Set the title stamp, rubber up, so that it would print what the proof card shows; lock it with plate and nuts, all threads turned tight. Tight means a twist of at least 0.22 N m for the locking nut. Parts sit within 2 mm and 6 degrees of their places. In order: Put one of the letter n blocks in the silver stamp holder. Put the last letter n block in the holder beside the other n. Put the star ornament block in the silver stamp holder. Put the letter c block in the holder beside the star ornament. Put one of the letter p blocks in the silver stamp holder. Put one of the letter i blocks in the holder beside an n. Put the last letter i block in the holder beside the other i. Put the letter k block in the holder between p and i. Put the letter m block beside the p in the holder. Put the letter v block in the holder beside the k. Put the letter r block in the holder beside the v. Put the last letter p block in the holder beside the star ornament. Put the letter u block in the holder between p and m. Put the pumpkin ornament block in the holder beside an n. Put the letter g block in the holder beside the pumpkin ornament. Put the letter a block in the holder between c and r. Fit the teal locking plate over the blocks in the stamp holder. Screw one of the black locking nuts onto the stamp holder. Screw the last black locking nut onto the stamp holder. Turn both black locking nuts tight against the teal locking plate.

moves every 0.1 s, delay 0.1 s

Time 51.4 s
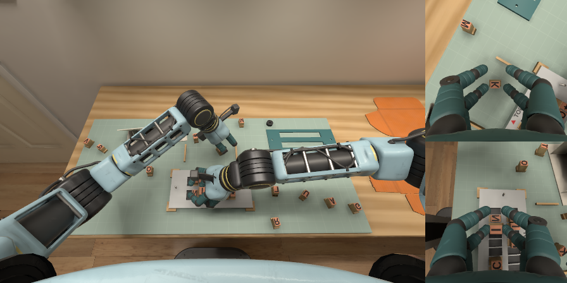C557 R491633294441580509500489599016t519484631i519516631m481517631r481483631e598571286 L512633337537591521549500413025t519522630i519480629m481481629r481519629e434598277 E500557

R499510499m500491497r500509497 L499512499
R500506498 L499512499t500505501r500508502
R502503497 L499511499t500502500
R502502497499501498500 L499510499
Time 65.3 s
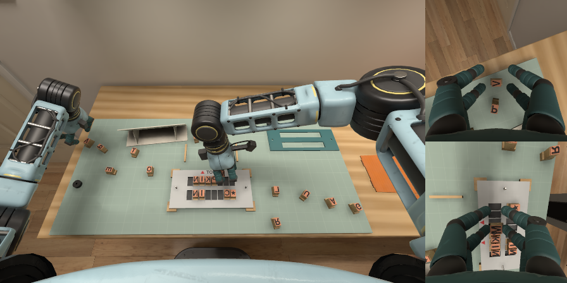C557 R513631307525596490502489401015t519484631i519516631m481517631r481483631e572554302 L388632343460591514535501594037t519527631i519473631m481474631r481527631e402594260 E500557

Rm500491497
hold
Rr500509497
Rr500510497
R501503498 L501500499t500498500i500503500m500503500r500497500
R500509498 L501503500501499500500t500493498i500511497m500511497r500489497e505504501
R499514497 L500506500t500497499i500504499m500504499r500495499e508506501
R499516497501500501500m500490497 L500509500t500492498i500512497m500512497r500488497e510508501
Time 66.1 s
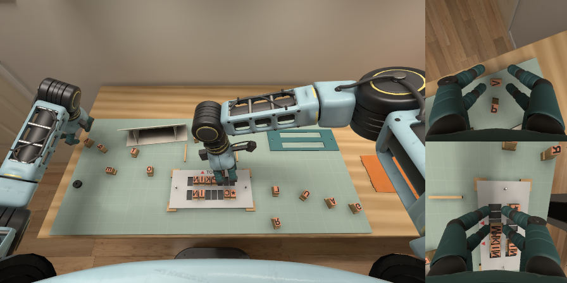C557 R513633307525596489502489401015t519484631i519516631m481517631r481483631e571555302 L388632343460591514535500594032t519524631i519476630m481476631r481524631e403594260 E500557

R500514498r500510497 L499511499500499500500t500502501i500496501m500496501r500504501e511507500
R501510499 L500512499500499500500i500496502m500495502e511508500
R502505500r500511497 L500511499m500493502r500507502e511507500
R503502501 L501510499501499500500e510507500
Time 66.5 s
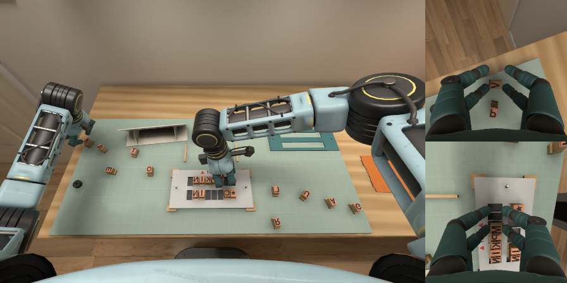C557 R513637306524596490502489401015t519484631i519516631m481517631r481483631e571557301 L388636343460591514533500594027t519522630i519479630m481480630r481521630e406596260 E500557

R503501501501500498500 L501509499e510506500
R501502500504500494500m500489496 L501508499i500499500e510506501
R497503497507500489500 L501506499e509506501
R494504495509500484500 L501504499e509505502
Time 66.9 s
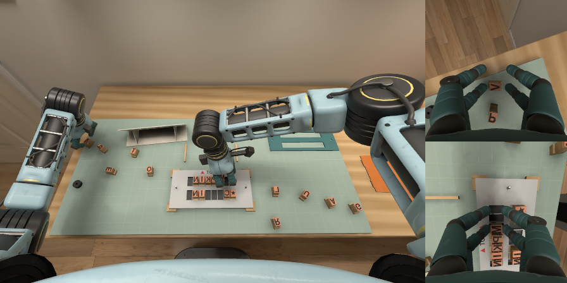C557 R513638307526596491502491400015t519484631i519516631m481517631r481484632e569557301 L388640343460591514533499595031t519524631i519477631m481476631r481524631e409599259 E500557

R494504495509500485500 L501502499e507504502
Rr500511496
hold
Rm500488496
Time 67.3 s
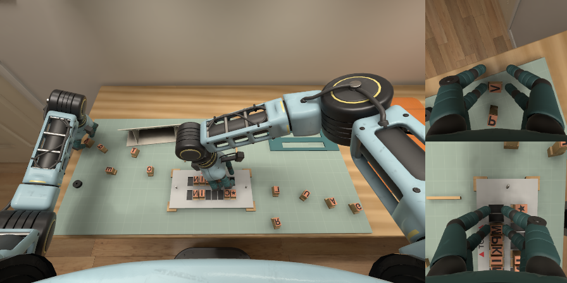C557 R512639306541591500501500400015t519484631i519516631m481517631r481483632e560558302 L388641343460591514532499595031t519524631i519476631m481476631r481524631e412600259 E500557

L501499499
hold
hold
hold
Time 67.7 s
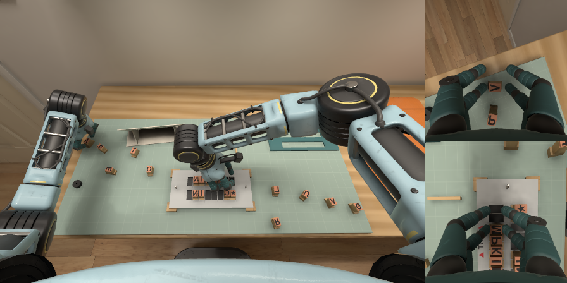C557 R512639306542591501501500400015t519484631i519516631m481517631r481483632e558558302 L388641343460591514533499595031t519524631i519476631m481476631r481524631e412600259 E500557

R500499499t500494500i500506500m500494496r500506496 Lt500496500i500505500m500505500r500495500
R501498499t500489500i500511500m500500497r500499497 L501500499
Rm500502497r500497497 Lt500496500i500505500r500495500
R501498499m500504498r500495498 Lt500496500i500505500m500505500r500495500
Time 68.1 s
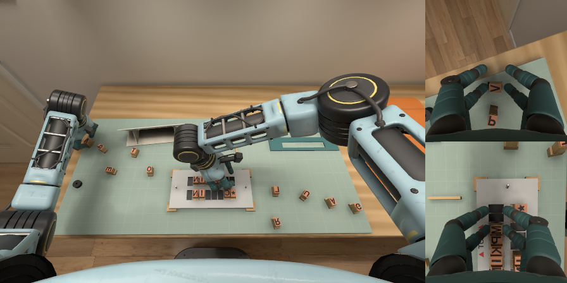C557 R512639306542591501501500400025t519479631i519520631m481517630r481483630e559558302 L388641343460591514532499595026t519521631i519479631m481479631r481521631e412600259 E500557

R501495499m500505499r500495499 Lt500499500i500501500m500501500r500498500
R501491499t500499500m500507501r500493501 L501498499t500494498i500509497m500509497r500491497
R501484499m500506502r500494502 L501494499t500489496i500518493m500518493r500482493
R501478499m500505502 L501489499t500485494i500523489m500524489r500476489
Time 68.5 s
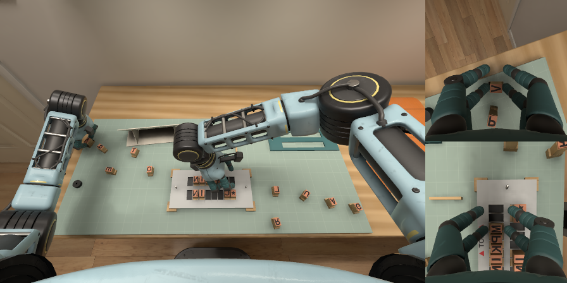C557 R512638306542591501501500400037t519473631i519526631m481521628r481478629e559557302 L388641343460591514533499595020t519518631i519482631m481482631r481518631e412600259 E500557

R503479497m500503502 L501482498t500490496i500516492m500522490r500478490
R507484494500499499500r500499501 L502475498500501500500t500507504i500488505m500500501r500500501
R512490491 L509466495499506500500
R516495487500498500500 L519460492499513500500m500501501
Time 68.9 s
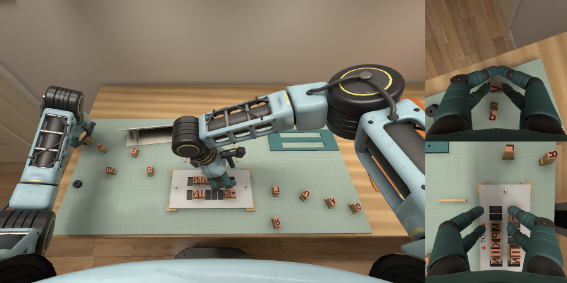C557 R513632305542591501501500400037t519473631i519527631m481527631r481473631e561554302 L388636343460591515533499594000t519509628i519496626m481483631r481517631e411600260 E500557

R521498484500498500500 L536461486498525499500r500498500
R524499481500497500500 L551468481497536499500t500501500e490501481
R526500480 L566479475496546499500m500503499r500497499e489502475
R526500479500497500500 L576490471495553499500e490502473
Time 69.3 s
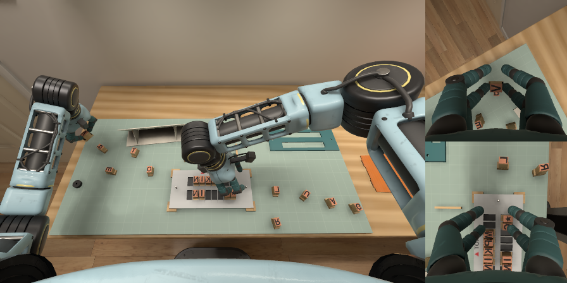C557 R519630301542591502504501400038t519473631i519527631m481527631r481473631e567553302 L397624340465591522554500584015t519516631i519484631m481482632r481518632e409600256 E500557

R526500479 L583497468495558500500m500504499r500496499e491502475
R526500480499497500500 L587500466495559500500e493501481
R527500480499497499500e520494497 L588501465495560501500r500496498e494499488
R527500480499497499500 L589501464495560501500m500504498e497499497
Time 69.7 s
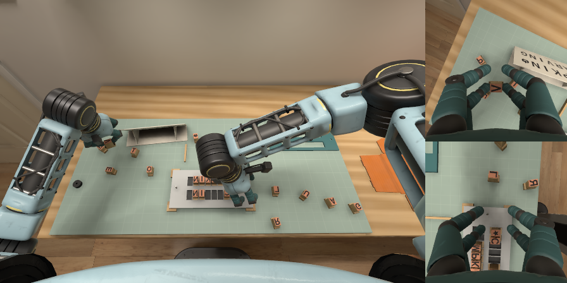C557 R527631295541591504507501400038t519473631i519527631m481527631r481473631e574552302 L424622331482592534593504536016t519516631i519484631m481482632r481518632e405601248 E500557

R526500480500497499500 L588501462495560501500m500505498r500495498e501499505
R526500479500498500500 L588501461495560502500
R526500479500498500500 L588500460496560503500
R526499480500498500500 L588501459497560503500
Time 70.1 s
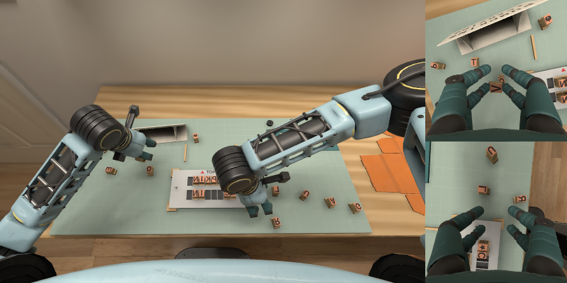C557 R534631289542591505510500401038t519473631i519527631m481527631r481473631e581550300 L449622321501594535597507478016t519516631i519484631m481483631r481517631e405600248 E500557

R526500480500497500500 L587504457497560504500m500505498r500494498
R525500480499497500500 L585508457498560504500
R524500481499497499500 L578515459499556504500m500506498
R521500483 L569521463500550503500
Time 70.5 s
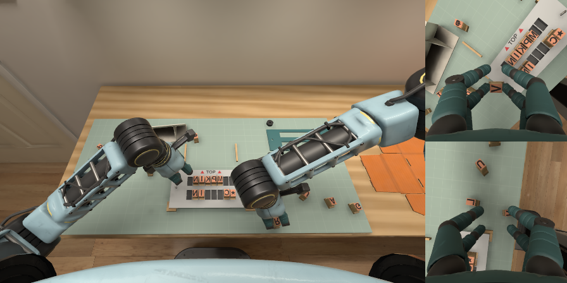C557 R544631282541591506514501401038t519473631i519527631m481527631r481473631e588549298 L482624306518596523554510417016t519516631i519484631m481483631r481517631e413602257 E500557

R517502486500498499500 L554522470500540502500r500494498
R512504490 L539518478500529501500r500493498
R506504493 L523511486500518500500m500507498
hold
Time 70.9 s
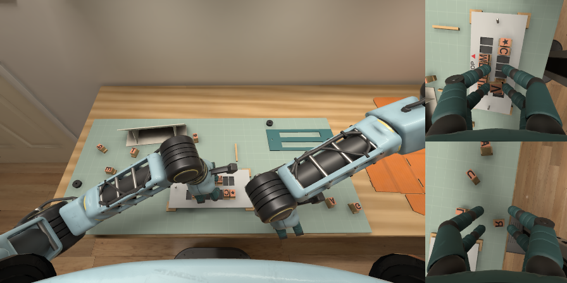C557 R550631277541591507516500401038t519473631i519527631m481527631r481473631e592549296 L500630297522597514511511401016t519516631i519484631m481483631r481517631e422604263 E500557

R500501498
Lr500493498
Lr500492498
Lm500508498
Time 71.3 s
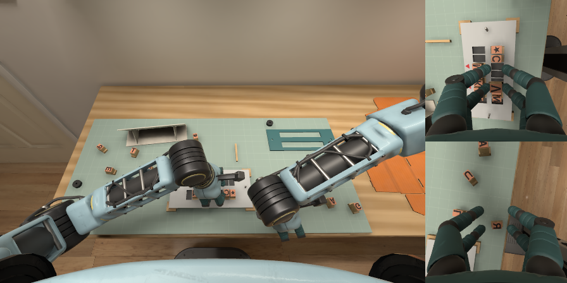C557 R551632276542591507516500401038t519473631i519527631m481527631r481473631e592549296 L504632294524596511500511401016t519516631i519484631m481483631r481517631e424604263 E500557

hold
Lr500492498
L499500499
R499500500
Lm500509498
hold
R499499499 Lm500509497r500491497
hold
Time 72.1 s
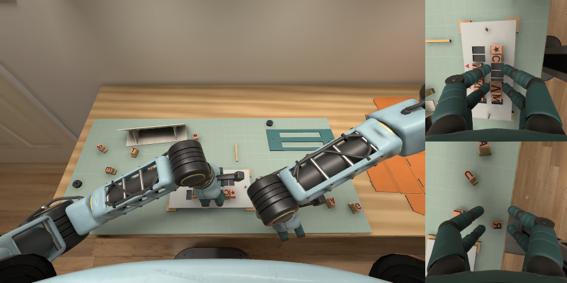C557 R551632277542591507516500401038t519473631i519527631m481527631r481473631e592549296 L504632294524596511500511401016t519516631i519484631m481483632r481517632e423604263 E500557

hold
R500502499t500502500i500496499m500496499r500504499 L498506500m500509497
R500504498500499500500t500508498i500487497m500488497r500512497 L496512501
R500508498t500503499i500495499m500495499r500505499 L496516501m500509496
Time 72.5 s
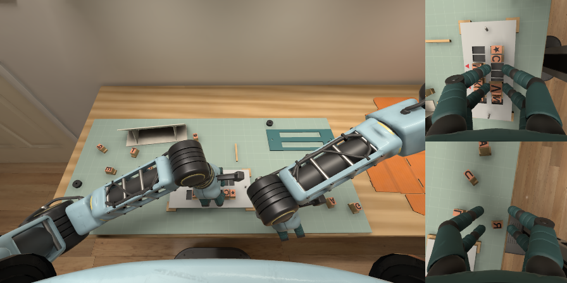C557 R551632277542591507516500401037t519473631i519526631m481527631r481473631e592549296 L504632294524596511500511401016t519516631i519484631m481483632r481517632e423604263 E500557

R500510498500498500500t500509498i500487497m500487497r500513497 L497515500r500490496
R501512498t500498501i500505501m500504501r500496501 L498511499m500510496
R500512498500498500500r500495502 L500507499
R500511498i500508502m500507502 L502504498
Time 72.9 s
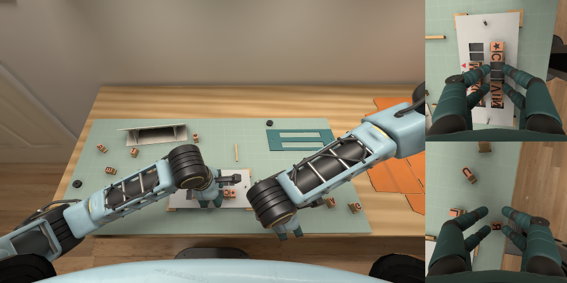C557 R551635276542591508518500402019t519481630i519516629m481517629r481483629e591551296 L503637295524596511500511401016t519516631i519484631m481483631r481517631e422604261 E500557

R500510498r500496501 L502502497500500499500
R500509499 L501502497498500495500r500490496
R500508499 L498502499495500491500
L495503502492500486500
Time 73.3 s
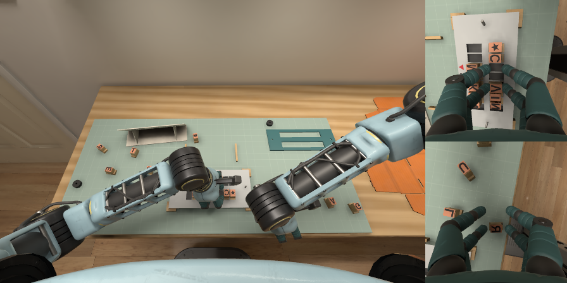C557 R551639276542591508519500402031t519476631i519523631m481523631r481476631e590553296 L504638294525596511500511401016t519516631i519484631m481483631r481517631e421605260 E500557

R499503499 L492504503491500484500m500511496
L494503503493500487500r500490497
L496502501e489496496
Lr500489497
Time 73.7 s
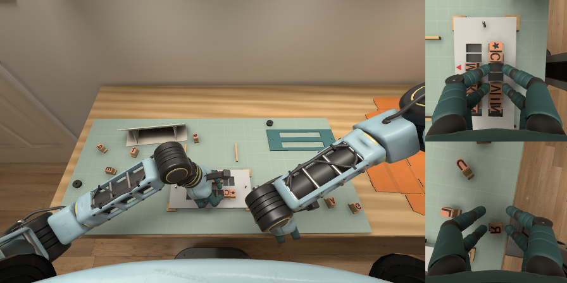C557 R551641276542591508519500402031t519476631i519524631m481524631r481476631e590554296 L502639295539592503501502400016t519516631i519484631m481483631r481517631e415604256 E500557

Lm500512496
hold
hold
R500500499t500504500i500495500m500495500r500505500 L500499499t500511500i500489500m500500498r500500497
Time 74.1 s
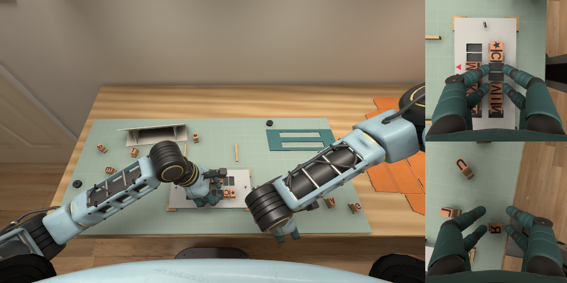C557 R551641276542591508519500402031t519476631i519524631m481524631r481476631e590554296 L502640295543591501501500400016t519516631i519484631m481483631r481517631e414603256 E500557

R500501499 L500498499m500498498r500502497
Rt500504500i500495500m500495500r500505500 Lm500496498r500504497
Rt500504500i500495500m500495500r500505500 L500498500m500495499r500505499
Rt500501500i500498500m500499500r500501500 L500495500m500494501r500506501
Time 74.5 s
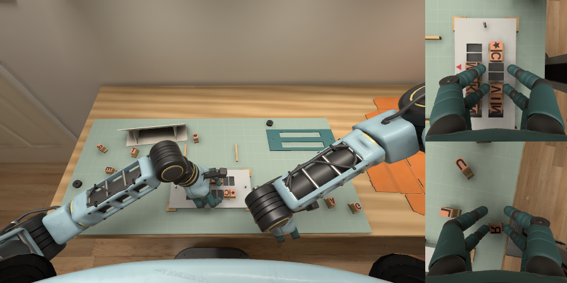C557 R551641276542591508519500402024t519480631i519520631m481520631r481480631e590555296 L502639295542591501501500400033t519525631i519476631m481482630r481519630e414603256 E500557

R500499499t500505498i500491497m500491497r500509497 L500491499m500494502r500506502
R500495499t500511496i500483493m500482493r500518493 L500484499m500495502r500505502
R500490499t500514494i500478489m500477489r500524489 L499478499
R500483499t500510496i500484492m500478490r500522490 L494479501500503500500
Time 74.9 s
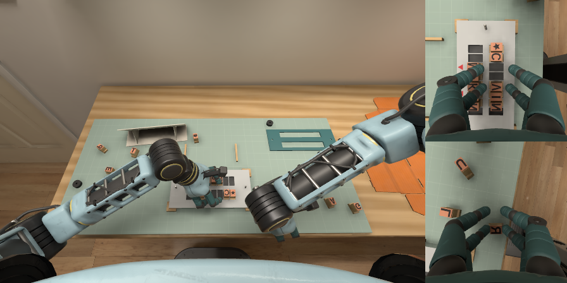C557 R551641276542591508519500402009t519486629i519511629m481517631r481483631e590554296 L502637295543591501501500400038t519527631i519473631m481475631r481525630e414603257 E500557

R500476500500501500500t500502499i500495498m500482492r500518492 L487484504500508500500
R497472500500507500500t500493504i500513506m500500501r500500501 L476491508500515500500
R493471501500514499500 L466495513500522500500
R488479503499526498500t500494503r500501501 L456498516500528500500
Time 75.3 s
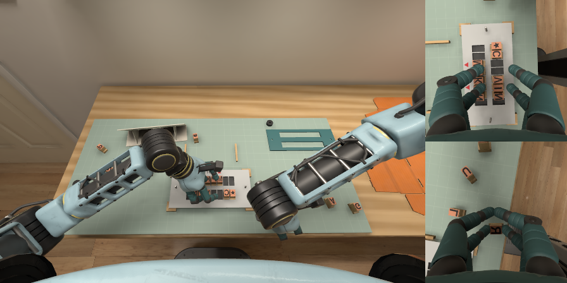C557 R551634276541591507517500401000t519490628i519505626m481516631r481483631e592550296 L498631297542591498494501400038t519527631i519473631m481474631r481527631e412601259 E500557

R482488504498538498500 L449499519500532500500
R477496505498549497500r500503500e494510502 L445500520500534500500
R473499506497556497500m500497499r500503499e497511501 L444499520500535500500
R471500507496560498500r500504499e500510499 L444499521500535500500
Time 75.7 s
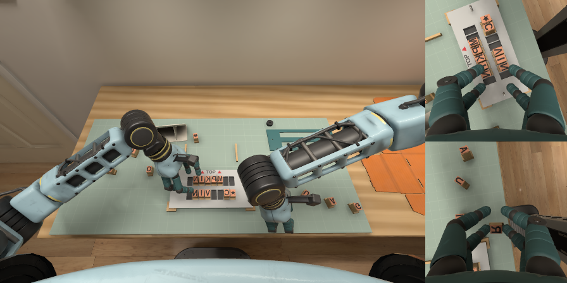C557 R546629277543590490479499402015t519484631i519515631m481518632r481482632e592551296 L483631302539591484460500408038t519527631i519473631m481474631r481527631e404594262 E500557

R469499508496562499500 L444499521500535501500
R469499509496563500500m500496499 L443499521500536501500
R469499509496563500500r500504498 L443499521500536501500
R469500510496563501500 L443499521500536501500e494476518
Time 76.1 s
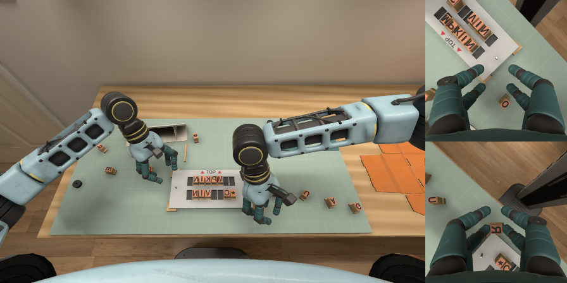C557 R537628278530588463427497432016t519484631i519516631m481518632r481483632e592554295 L466631308531591471431501428038t519527631i519473631m481474631r481527631e400587266 E500557

R468500511496563502500m500495499r500505498 L443499521500536501500e493472519
R468500512497563503500 L442499522500536501500e494471519
R469500512497563503500 L441499522500536501500e496472518
R469499513498562504500m500494498 L441499523501535501500e498475517
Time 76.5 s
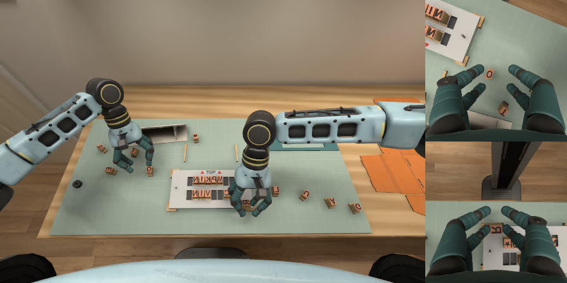C557 R525628282496586449400495498016t519484631i519516631m481518632r481483631e598558291 L446631315517591461408501462038t519527631i519473631m481474631r481527631e397579272 E500557

R470499513498562505500 L441499523501535501500e500479515
R470499514499563505500r500505498 L441500523501536501500
R471499514500562505500m500494498r500506498 L442500523501536501500
R473499512501558505500e510504490 L446500522500534502500
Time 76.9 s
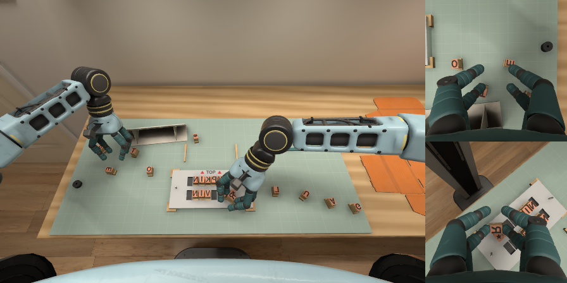C557 R512628287457584467430492571016t519484631i519516631m481517632r481483631e606559285 L424631324499591458400501506038t519527631i519473631m481474631r481527631e396571276 E500557

R475499510501552506500e504510493 L452500520501530502500
R480501507501541506500m500493497e499515495 L462502516501524502500
R485504505501530505500r500507498 L473504511501518501500
R491504502502517503500 L484504506
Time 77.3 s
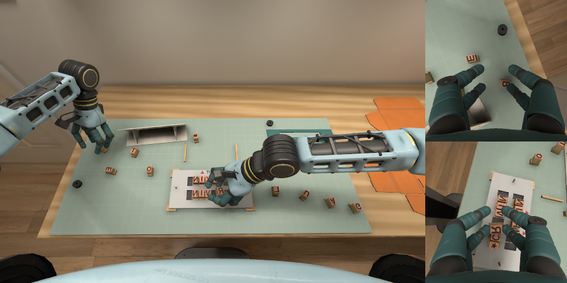C557 R504629293443582499484491598016t519484631i519516631m481517631r481483631e608562282 L407631331484591461408501540038t519527631i519473631m481474631r481527631e397568279 E500557

hold
R499500499501503501500m500493498 L498501501501502501500
Rr500508498
hold
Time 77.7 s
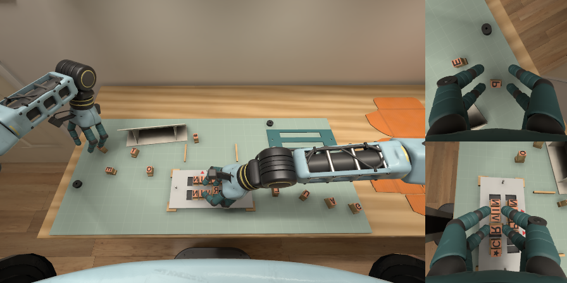C557 R501630294441581508500489599016t519484631i519516631m481517631r481483631e607566281 L402632333480591463412501548038t519527631i519473631m481474631r481527631e397568279 E500557

Rm500492498
hold
hold
Rr500508497
hold
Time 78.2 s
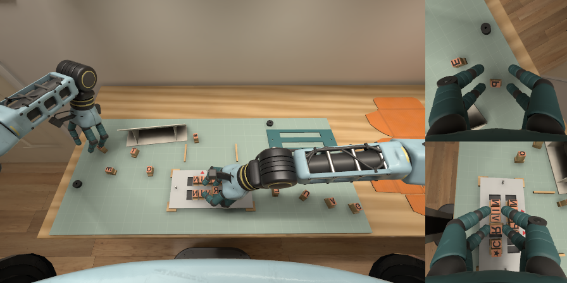C557 R501630294441580509500489599016t519484631i519516631m481517631r481483631e607566281 L403632333480591463413500549038t519527631i519473631m481474631r481527631e397568279 E500557

Rm500491497r500509497
hold
hold
R501507499 L501501499t500498499i500503499m500504499r500497499
R500513500501500499500r500509497 L501504499t500492498i500511497m500512497r500489497
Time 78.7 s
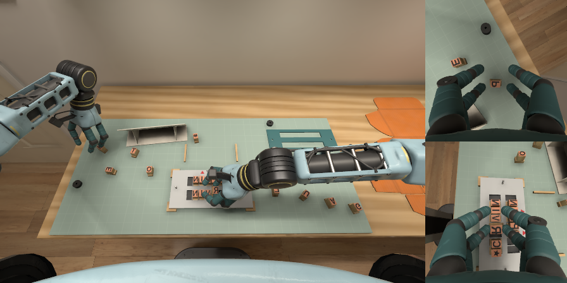C557 R501630294441580509500489599016t519484631i519516631m481517631r481483631e607566281 L402632333480591463413500548038t519527631i519473631m481474631r481527631e397568279 E500557

R500516500m500490497 L501507499t500497499i500504499m500505499r500495499
R500515500 L501510499t500492498i500512497m500512496r500488497
R500511499500500500500 L501511499499500501500t500502502i500497502m500495502r500504502
R501508499m500490496r500510497 L501512498i500496502m500495502
